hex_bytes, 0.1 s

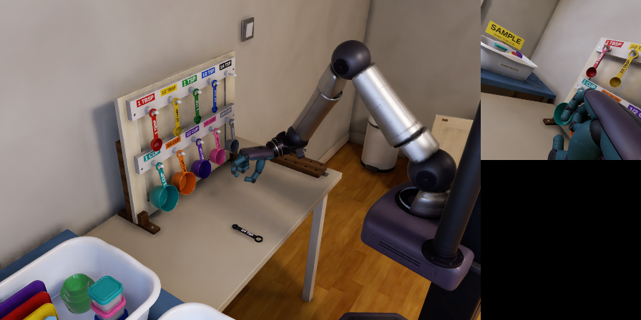R 6 742 1085, -49 80 -34, -79 -58 -20, 12, tips 17 28 106, 17 66 108, 6 43 74, -10 40 66, -22 39 59. Base. Camera 904, 1 52 85, 100 -1 0

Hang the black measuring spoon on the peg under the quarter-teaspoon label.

8427D387D8B17FF75ADF1800800800800800800800800800800800800800800800800800800
